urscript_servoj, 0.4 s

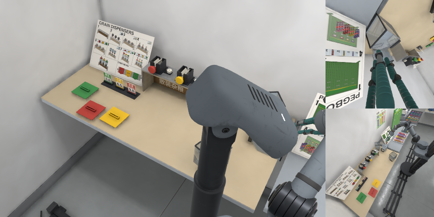R joints -3 16 47 83 36 57 42, 738 68 195, 33 53 -78, -93 31 -18, 30. Torso joints 761. Base. Camera -335 80 1164, 61 40 -69, 54 -84 -1
servoj([-0.0588, 0.2847, 0.8178, 1.4473, 0.6246, 0.9979, 0.7340])
rq_move(195)
set_torso([0.761])
set_base([0.000, 0.000, 0.0000])

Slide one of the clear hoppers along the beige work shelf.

servoj([0.1541, 0.1711, 1.1770, 1.1660, 0.5561, 1.4269, 0.3737])
